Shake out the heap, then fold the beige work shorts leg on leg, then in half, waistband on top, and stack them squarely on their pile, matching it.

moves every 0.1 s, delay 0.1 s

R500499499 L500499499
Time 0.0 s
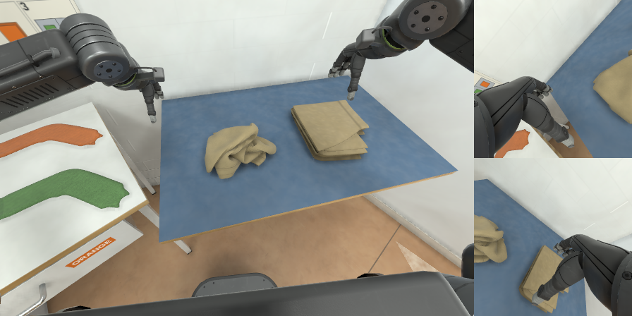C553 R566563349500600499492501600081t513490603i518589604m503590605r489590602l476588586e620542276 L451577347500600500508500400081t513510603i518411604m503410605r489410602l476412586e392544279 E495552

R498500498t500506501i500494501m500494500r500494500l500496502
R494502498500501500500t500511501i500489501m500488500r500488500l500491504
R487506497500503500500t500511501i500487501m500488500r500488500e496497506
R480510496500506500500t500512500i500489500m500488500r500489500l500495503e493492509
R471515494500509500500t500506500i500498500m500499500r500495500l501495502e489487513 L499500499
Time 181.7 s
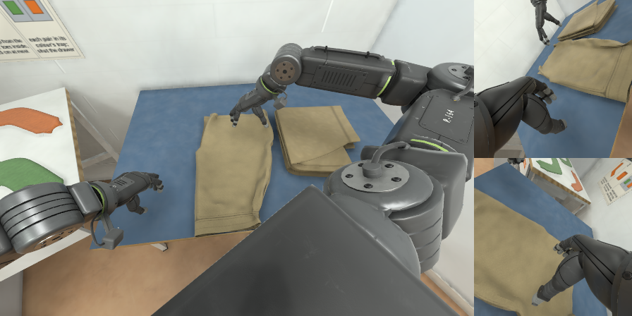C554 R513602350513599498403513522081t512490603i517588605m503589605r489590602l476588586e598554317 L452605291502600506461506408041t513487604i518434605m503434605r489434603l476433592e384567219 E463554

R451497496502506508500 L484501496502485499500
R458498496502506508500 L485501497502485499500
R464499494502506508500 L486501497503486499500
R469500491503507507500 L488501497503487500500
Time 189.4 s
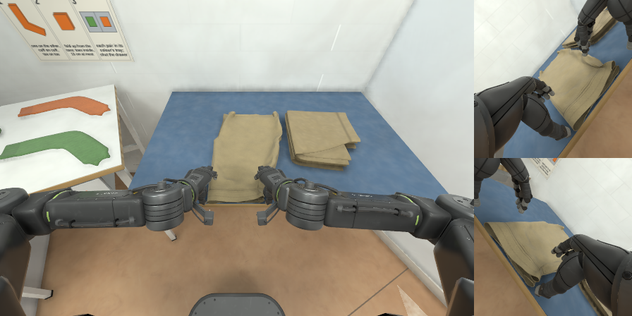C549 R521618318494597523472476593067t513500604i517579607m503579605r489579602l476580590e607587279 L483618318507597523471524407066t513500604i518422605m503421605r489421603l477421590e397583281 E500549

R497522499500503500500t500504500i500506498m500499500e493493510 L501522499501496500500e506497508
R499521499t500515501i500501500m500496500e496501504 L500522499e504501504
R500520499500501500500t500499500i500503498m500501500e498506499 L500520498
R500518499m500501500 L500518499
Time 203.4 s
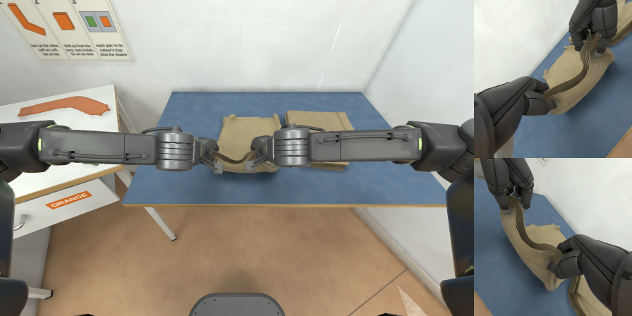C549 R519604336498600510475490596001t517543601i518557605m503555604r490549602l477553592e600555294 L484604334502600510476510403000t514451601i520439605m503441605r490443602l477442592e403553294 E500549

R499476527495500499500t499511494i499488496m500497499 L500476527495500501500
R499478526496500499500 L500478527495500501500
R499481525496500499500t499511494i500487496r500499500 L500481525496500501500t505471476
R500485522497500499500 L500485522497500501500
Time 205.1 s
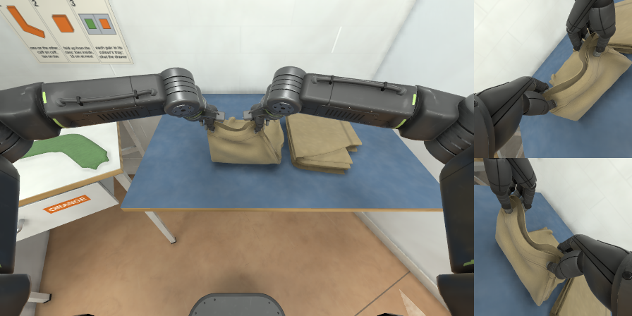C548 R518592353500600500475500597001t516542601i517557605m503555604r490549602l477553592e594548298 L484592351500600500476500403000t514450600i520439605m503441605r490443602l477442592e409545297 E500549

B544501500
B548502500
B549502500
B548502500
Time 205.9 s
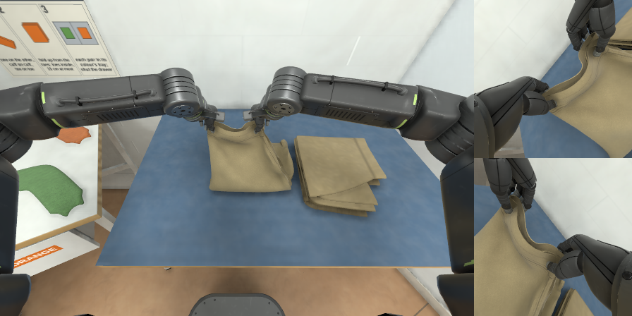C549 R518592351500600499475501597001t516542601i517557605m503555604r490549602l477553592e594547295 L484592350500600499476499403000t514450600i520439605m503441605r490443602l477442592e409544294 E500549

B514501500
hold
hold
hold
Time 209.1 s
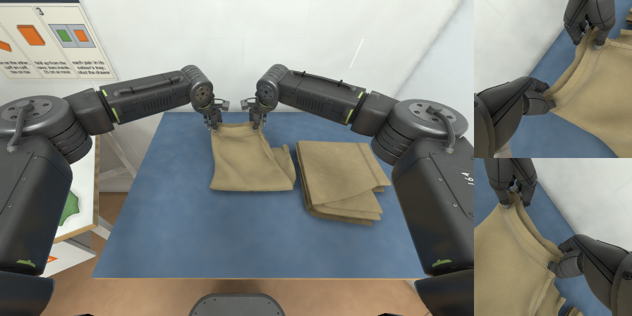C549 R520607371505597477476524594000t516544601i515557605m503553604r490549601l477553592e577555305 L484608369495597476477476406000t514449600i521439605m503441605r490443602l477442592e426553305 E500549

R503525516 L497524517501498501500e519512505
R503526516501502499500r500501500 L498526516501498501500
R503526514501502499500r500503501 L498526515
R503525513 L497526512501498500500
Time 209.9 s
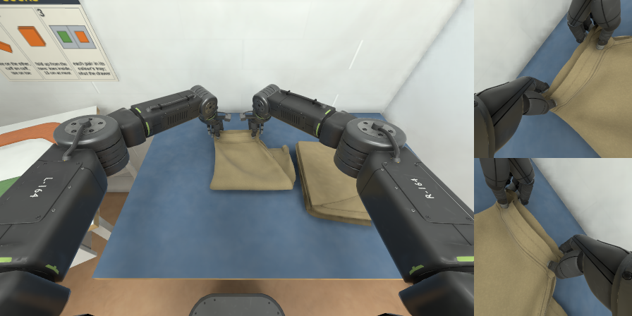C549 R520626381505597476478525594000t515544600i514557605m503553604r489548602l477552592e564566307 L484626380496597475480475405000t514449600i521438605m503441605r490443602l477442592e438564307 E500549

R502507502r500501500 L498507502
R502503501
Rr500499499 L498501500
Rr500497499
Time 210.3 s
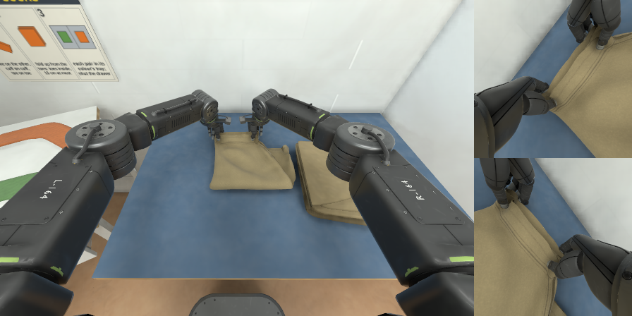C549 R520629383505597476478524594000t515544600i514557605m503553604r489549602l477552592e561568307 L484629381496597476480475405000t514449600i521438605m503441605r490443602l477442592e440566308 E500549

hold
hold
R502501498r500501500 L498500498
R502502498500502499500 L498502498
R502504498 L498503498501500501500
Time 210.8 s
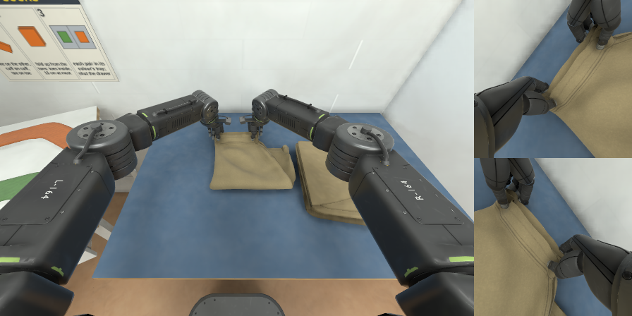C549 R520629383505597476478524595000t515544600i514557605m503553604r489547601l477552592e561568307 L484630381496597476480476405000t514449600i521438605m503441605r490443602l477442592e440566308 E500549

R502504499r501498499 L499503499
Rr501497499
L499500499500499501500
hold
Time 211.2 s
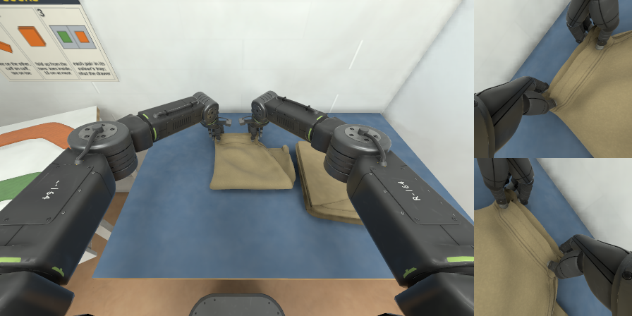C549 R520631383505597476480524595000t515544600i514557605m503553604r490548601l477552592e560569307 L484631381495597477480476405000t514449600i521438605m503441605r490443602l477442592e440567308 E500549

Rr500499500 L498499498
hold
Rr500501500
Rr500501500
R500499498500500500500 L500499498500500500500
Rr500498499
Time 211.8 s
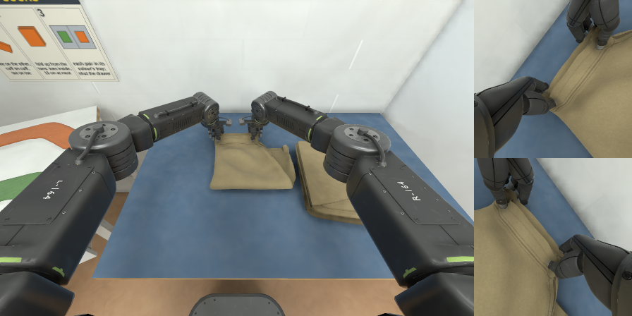C549 R520631383505597476480524595000t515544600i514557605m503553604r490548601l477552592e560569307 L484631381495597476481476405000t514449600i521438605m503441605r490443602l477442592e441566308 E500549

Rr500497499
hold
R500499498500500500500r500499500 L500499498
Rr500501500
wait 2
Rr500498499
Rt503524483i503477491m501495498r500500501l500503500 Lt504478483i496521494m501508498r500499500l500499500
Rt499500499i503492498m501507501r500513503l500510501 Lt500503499i497507499m501497500r500490501l499490501
Rt497468505i503512501m500520502r500522503l498522500 Lt499535506i497490501m501485501r500483501l499483499
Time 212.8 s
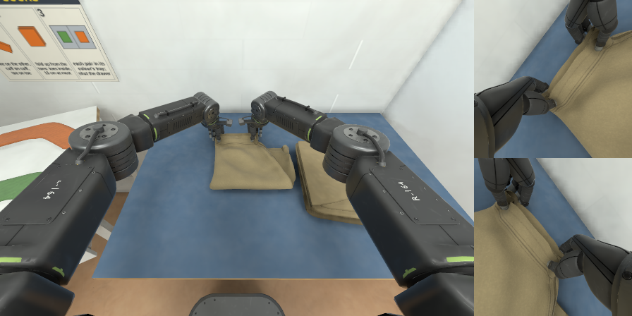C549 R519631383505597476479525595000t515544600i513557605m503553604r489548601l476553592e560569307 L484631381495597476481476405000t514449600i520438605m503441605r490443602l477442592e441567308 E500549

Rt497457504i502521500m500524501r500525501l500521499 Lt499548505i498483500m501481500r500480499l499482498
Rt498456501i503524499m500519500l500515497 Lt499550501i499481499m500483500r500487499l501490498
Rt499478499i502512499m500509500r500511498l502507497 Lt500526499i500491499m500492500
Rt500494499i501503500m500502500 Lt500509499l501498499
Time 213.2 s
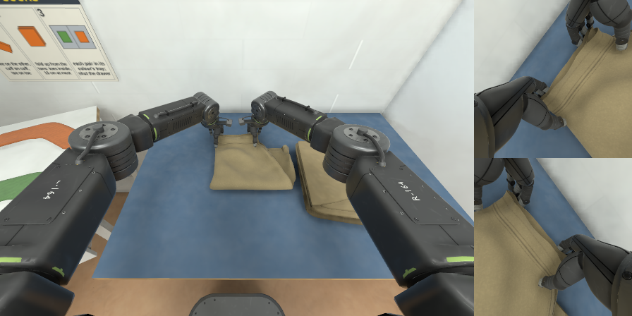C549 R520631383505597476479525595048t513512606i516572606m503574605r489571604l475575592e560569307 L484631381495597476481476405046t513484606i518426606m504426605r490425603l476423591e441567307 E500549

Li500501500
Ri500499500 Lt500499500
hold
Rl499503499
hold
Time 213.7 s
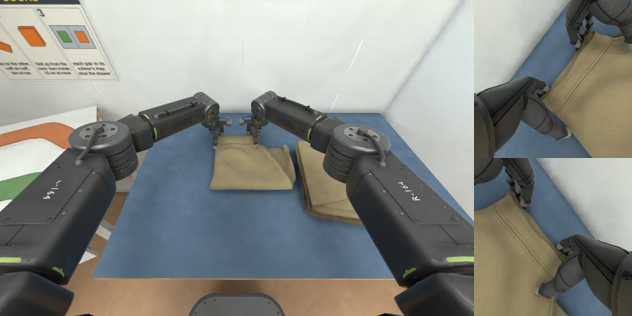C549 R520631383505597476479525595066t513500604i518579605m503579605r489579602l478577591e560569307 L484631381495597476481476405067t513500605i518421605m504421605r490422603l477422591e441566307 E500549

hold
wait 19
R502499499501500500500 L499499499501500500500
L498499500
R502499500502501499500 L498499501502500500500
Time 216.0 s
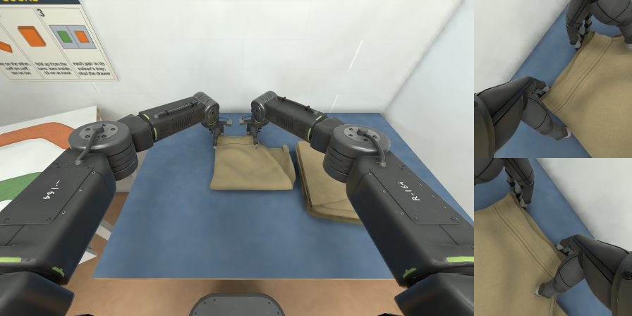C549 R520631383505597476479525595066t513500604i518579605m503579605r489579602l477580590e560569307 L484631381495597476481476405067t513500605i518421605m504421605r490422603l477422591e440567307 E500549

R501499501502501500500 L499499502502500500500
R501499503503500500500 L499498502503500500500
R501499503503500501500 L500498503503500499500
R500498504504500501500 L500498504504500499500
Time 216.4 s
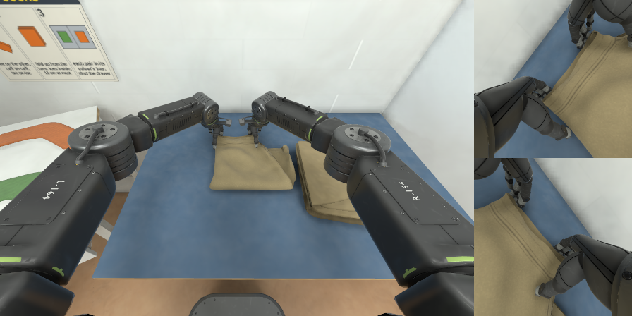C549 R520631384505597478480523595066t513500604i518579605m503579605r489579602l477580590e560569307 L484631382495597478481478404067t513500605i518421605m504421605r490421603l477422591e440567307 E500549

R500497504505500501500 L500498505504500499500
R500497504505500501500 L499497504505500499500
R501496504506500501500 L499496504506500499500
R501493503506500501500 L499493503506500499500
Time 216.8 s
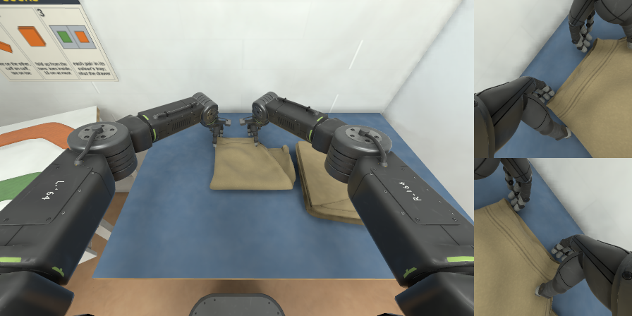C549 R520630386504599483480517596066t513500604i518579605m503579605r489579602l477580590e561569307 L484630384496599483480483403067t513500605i518421605m504421605r490421603l477422591e440567307 E500549

R501488502507500501500 L500489502506500499500
R500483501507500501500 L500483502506500498500
R500478501506500501500 L500478501507500498500
R500477500506499502500 L499477500506500499500
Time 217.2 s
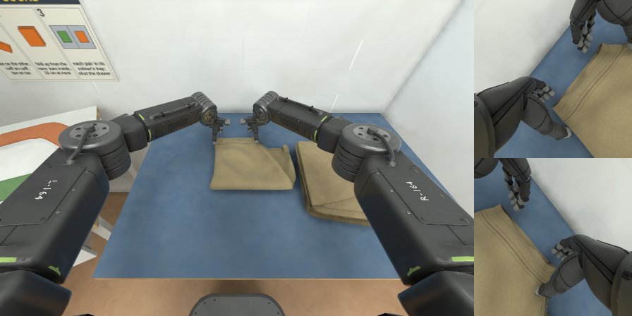C549 R520627388503600491480509597066t513500604i518579605m503579605r489579602l477580590e565568307 L484627386498600491480490402067t513500605i518421605m504421605r490421603l477422591e437565307 E500549

R501477498505499501500 L500478497505499499500
R503479492503498501500 L499479493
R505479487502497501500 L500479488502498499500
R508479480501497501500e527488495 L499479482502498500500e484484496
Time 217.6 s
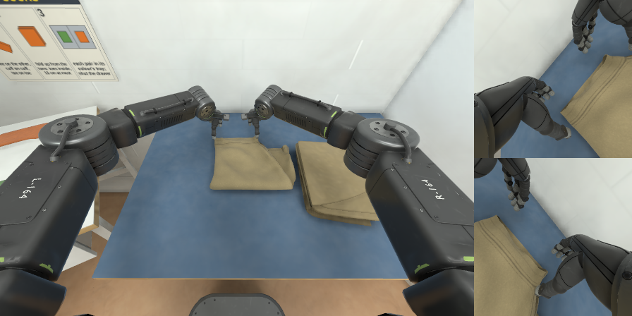C549 R521620388502600497478503598066t513500604i518579605m503579605r489579602l477580590e570564306 L483620386499600497481497402067t513500605i518421605m504421605r490421603l477422591e432562307 E500549

R510480475501497501500e531487493 L499479476502498500500e482484495
R513480469501497500500 L498481471501498500500
R514482466500496500500 L497482468500498500500
R515484464500496500500 L497485467500498500500
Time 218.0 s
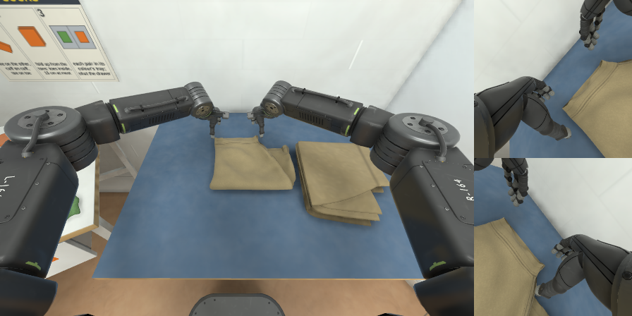C549 R524613380501600500475501597066t513500604i518579605m503579605r489579602l477580590e582560303 L483613379499600500483499401067t513500605i518421605m504421605r490421603l477422591e424556305 E500549

R515488463500496500500 L497487466500498500500
R515492464500497500500 L498492466501497500500
R514495466500497501500 L498495468
R513497468500497501500e525497484 L499498469500497500500e487496493
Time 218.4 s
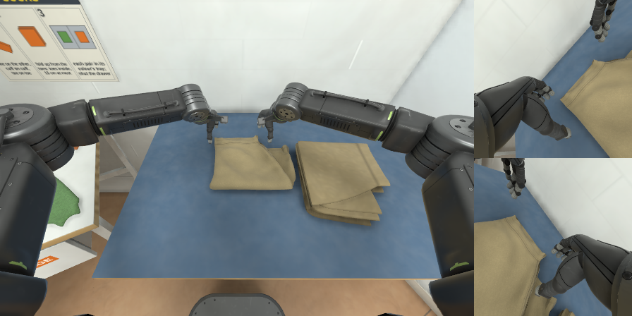C549 R528608370501600501471500596066t513500604i518579605m503579605r489579602l477580590e594558298 L482608369499600500486500401067t513500605i518421605m504421605r490421603l477422591e416554302 E500549

R512499469500496500500 L500499470500497500500
R512499468500496500500 L500500469500497500500
R512500468 L501500468500497500500
R512500468500497500500 L501500468500497500500
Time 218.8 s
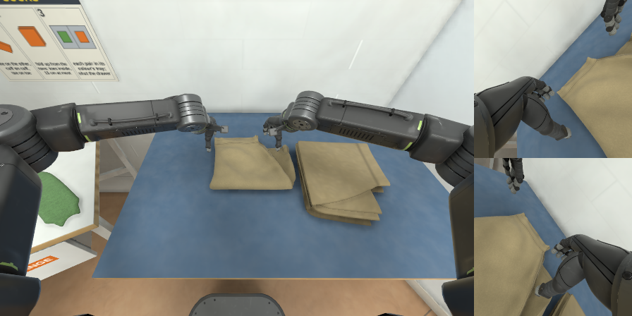C549 R533607358501600502467498594066t513500604i518579605m503579605r489579602l477580590e603557292 L482607358500600502490502401067t513500605i518421605m504421605r490421603l477422591e412553299 E500549

R512501467500497500500 L502500468500496500500e495494497
R512501467500497500500 L503500468500496500500e497485498
R512500467500497500500 L503499467500496500500e500481499
R511500468500497500500 L503500468500497500500e503482500
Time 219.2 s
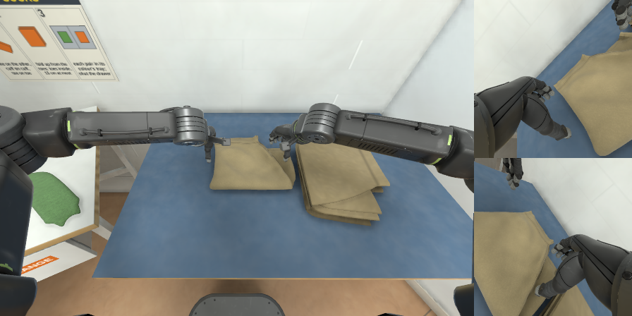C549 R537608348500600503464497593066t513500604i518579605m503579605r489579602l477580590e611557285 L482608348500600503493503400067t513500605i518421605m504421605r490421603l477422591e410551298 E500549

R510500470500497500500 L503500470500497500500e503481500
R509500473 L503500473500498500500e507481501
R508500476499498500500 L503500476500498500500e507481501
R507499480500498500500 L502500479e508484501
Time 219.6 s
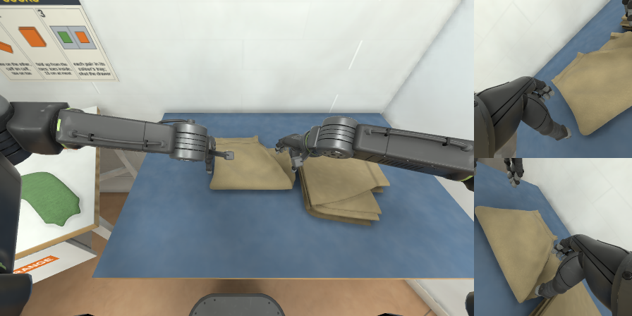C549 R541608336500600504461496592066t513500604i518579605m503579605r489579602l477580590e617557278 L483608337500600504498504400067t513500605i518421605m504421605r490421603l477422591e410544298 E500549

R506499482500498500500 L502499482500498500500e506486501
R505500485 L501499485e507489501
R504500488500499500500 L501500487e506490501
R502500491 L501500490500499500500e507490501
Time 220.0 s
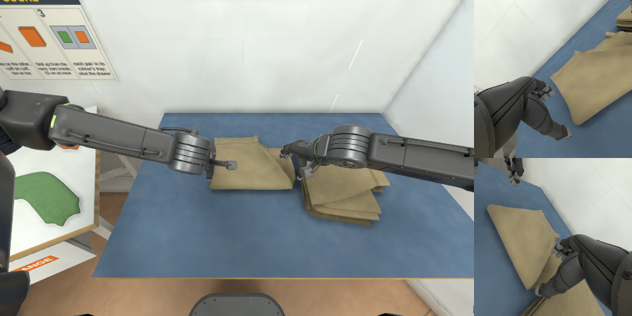C549 R543607331500600504459496591066t513500604i518579605m503579605r489579602l477580590e620557272 L484608331500600504500504400067t513500605i518421605m504421605r490421603l477422591e412539298 E500549

R501500493 L501500492e506491501
hold
R500499497
hold
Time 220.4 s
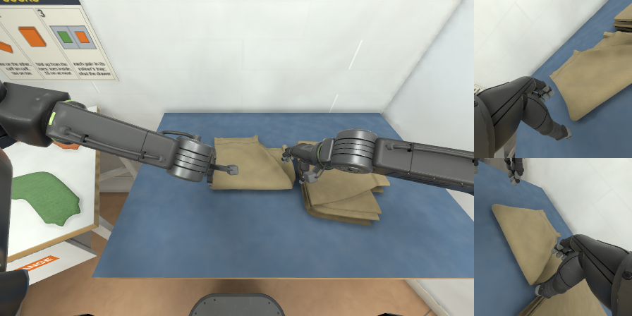C549 R544608328500600504458496591066t513500604i518579605m503579605r489579602l477580590e621557271 L485608327500600504501504400067t513500605i518421605m504421605r490421603l477422591e414536298 E500549

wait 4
R499500500 L499500500
hold
hold
hold
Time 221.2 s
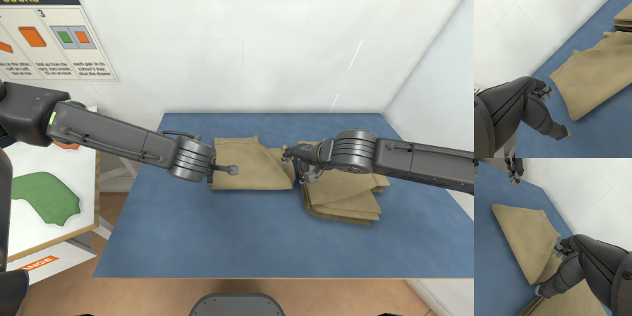C549 R544608328500600504458496591066t513500604i518579605m503579605r489579602l477580590e621557271 L485608328500600504501504400067t513500605i518421605m504421605r490421603l477422591e414536298 E500549

hold
R499502500t500505500i500494500m500495500r500494500l500496502 L501502500t500495500i500506500m500505500r500504500l500505501e505499502
R498505501500499501500 L502505501501500500500e508496503
R497512503501499501500t500505500i500494500m500495500r500494500l500496501 L505511504502500500500i500506500m500505500r500504500e514497506
R496518504502499502500t500501500i500499500m500499500l500496501 L508517507503500500500t500496500m500505500r500504500l499500499e517503509
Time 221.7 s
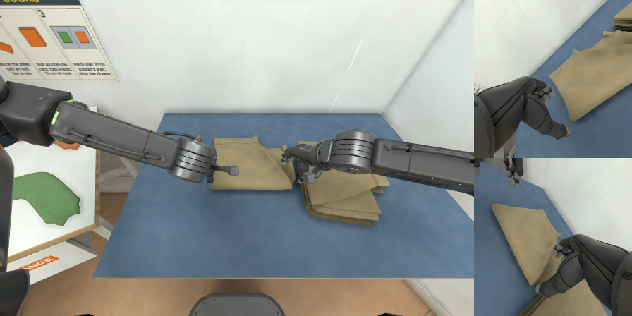C549 R544609328499600504458496591059t513503604i518574605m503575605r489574602l477577591e621558271 L485609328500600504501504400059t513497605i518426605m504424606r490424602l478428592e415536299 E500549

R496522505503499502500t500513500i500493500m500497500r500498500 L509522508503500500500t500495500i500503500m500501499r500504500l499498499
R496524505503498502500t500502500i500498500 L509524508504500500500t501480498i500511499m500505499
R497524504503498502500t500511500i500494500m500496500 L506524506504500500500t500499500i500501500m500501500
R498524502503498502500t500497500i500502500m500499500 L505524503504500500500t499503500
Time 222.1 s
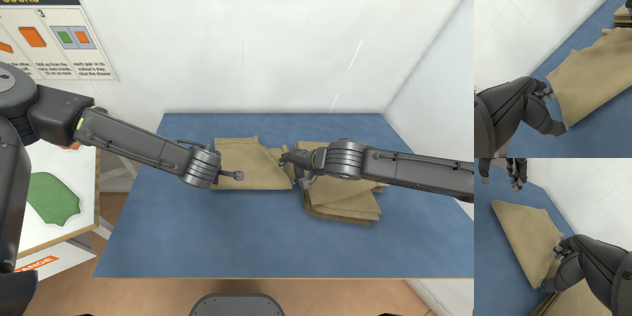C549 R542616330497600506457493590046t513511605i518569605m503572605r489571602l477573592e620561272 L488616331500600507501507400046t513489605i518432605m504428605r490429602l478430593e421538302 E500549

R499524501 L502524501
R499524500 L501524500e507517505
R499522499501500500500e497509503 L499522500i500499500e506514504
R499520499e497507503 L499520499e505512503
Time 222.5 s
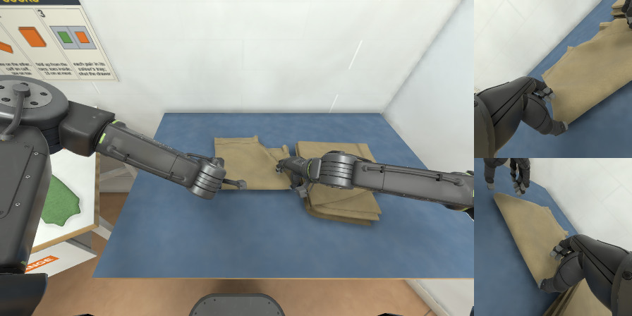C549 R542625331495600509455490589049t513509605i518570605m503571605r489571602l477573592e619566272 L489625332499599511501511401049t512491605i518430605m504429605r490429602l478430593e424545305 E500549

R499514499 L499514499
R499510499 L499510499
L500505499
hold
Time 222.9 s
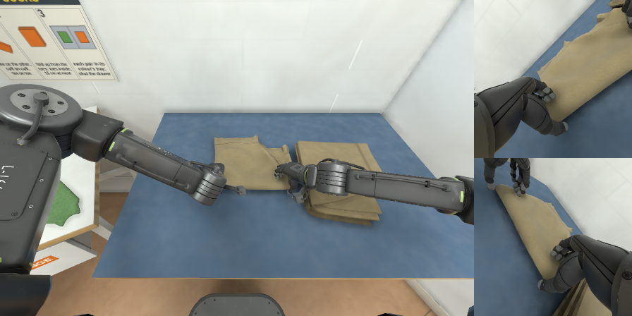C549 R542630331495599509455490589049t513509605i518571605m503571605r489571602l477573592e619568273 L489630332500599511501511401050t512492605i518430605m504429605r490429602l478430593e425548305 E500549

R500500499
hold
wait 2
R499501499 L499501499
R499502499 L499503499
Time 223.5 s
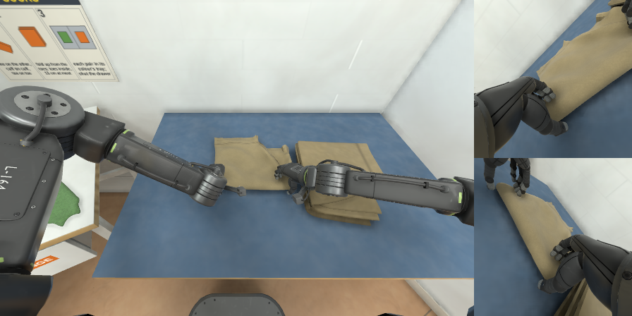C549 R542631331495599509455490589049t513509605i518571605m503571605r489571602l477573592e619568273 L489631332500599511501511401050t512492605i518430605m504429605r490429602l478430593e426549305 E500549

R499504499 L499504499
R499504499 L499504499
R499504499 L499504499
R500504499 L500505499
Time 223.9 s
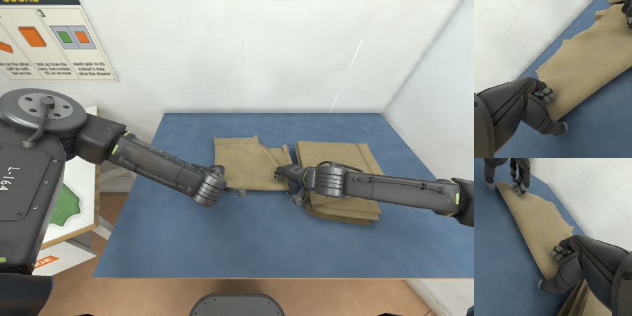C549 R542633331495599509455490589049t513509605i518571605m503571605r489571602l477573592e618569273 L489633332500599511501511401050t512492605i518430605m504429605r490429602l478430593e426550306 E500549

R500505499 L500505499
R500505499 L499505499
R499505499 L499505499
R499499499 L499499499
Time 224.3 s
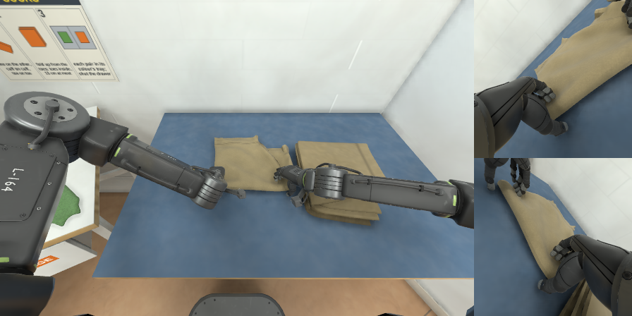C549 R542634331495599509455489589049t513509605i518571605m503570605r489571602l477573592e618570273 L489634332500599511501511401050t512492605i518430605m504429605r490429602l478430593e426551306 E500549

hold
R500499500r500500501
Li500500501m499501500
hold
hold
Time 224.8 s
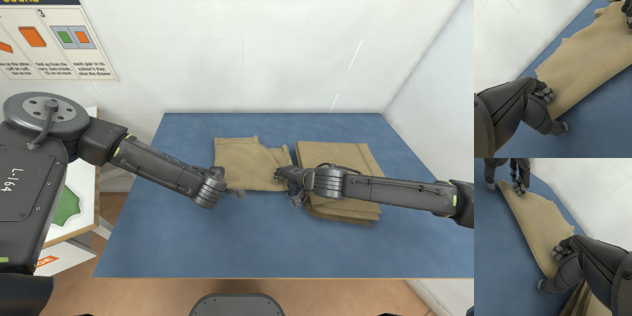C549 R542634331495599509455489589049t513509605i518571605m503571605r489571602l477573592e618570273 L489634332500599511501511401050t512492605i518429605m504429605r490429602l478430593e426551306 E500549

Ll499497499
Rr500500499 L500501500
R499501500
Li500499499
L499501499m501500500
R500501499i499500501
R500502499 L499501500
L499501500
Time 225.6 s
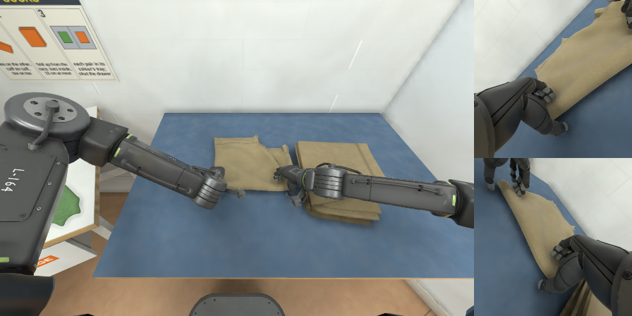C549 R542634331495599509455489589049t513509605i518571605m503570605r489571602l477573592e618570273 L489634332500599511501511401050t512492605i518429605m503429605r490429602l478430593e426552306 E500549

Rm500501501 L500502500
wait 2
Rt500501500i500502499m500499500r500499500 Lt500499500i500502500m500501500r500501500l499496499
R499501500t500505500i500499499m500495500r500495500l500496500 Lt500495500i500506500m500505500r500505500l499499499
Ri500497500 Ll499500499
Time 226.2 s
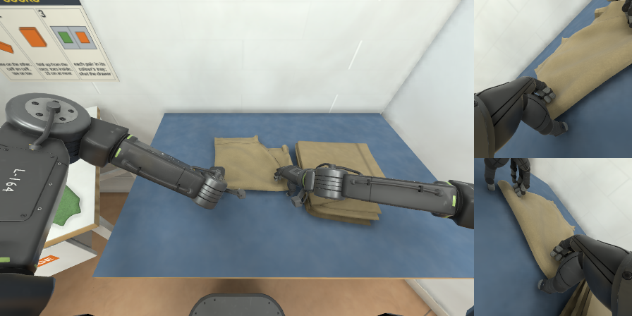C549 R542634331495599510455489589049t513509605i517571606m503570605r489571602l477573592e618570273 L489634333500599511501511401049t512492604i518430605m504430605r490429602l478429593e426552306 E500549

Rt500504500i500495500m500495500r500495500 L499501499t500495500m500505500r500505500l500500499
Rt500504500i500495500m500495500r500495500l500497499 Lt500496500i500505500m500505500r500505500l499498498
Rt500504500i500495500m500495500r500495500l500497500 Lt500496500m500505500r500506500
Rt500504500i500495500m500495500r500495500l500496500 Lt500496500i500505500m500505500r500506500l499496499
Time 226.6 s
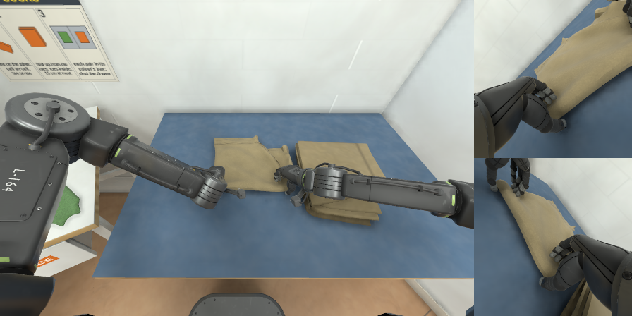C549 R542634331495599510455489589040t513514605i517567605m503566605r490565602l477567592e618570273 L489634332500599511501511401039t512486605i518434605m503435605r490436603l477431593e426552306 E500549

Rt500504500i500495500m500495500r500495500l500495500 Lt500496500i500505500m500505500r500506500l500494499
R500502499t500505500i500494500m500495500r500495500 Lt500496500m500505500r500506499
Rm500495500r500495500l500496500 Lt500496500i500504500m500505500r500506499
Rt500505500i500494500m500495500r500495500l500495500 Lt500496500i500504500m500505500r500506500
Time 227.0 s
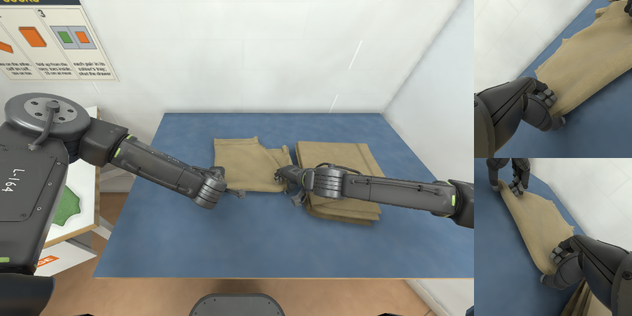C549 R542634331495599510455489589032t513518605i517563606m503562605r490559602l477562592e618570273 L489634332500599511501511401031t512482605i518438605m503439605r490442602l477425591e426552306 E500549

Rt499506500i500493500m500495500r500495500l500495500 Lt500495500i500504500m500505500r500505500
Ri500493500m500494500r500495500l500495500 Lt500495500i500505500m500506500r500505500
Rt499506499i500492499r500495500l500495500 Lt500495500m500506500r500506500
Rt500507499i500491499m501494499r500495500l500495500 Lt500495499i500505500m500506499r500506500
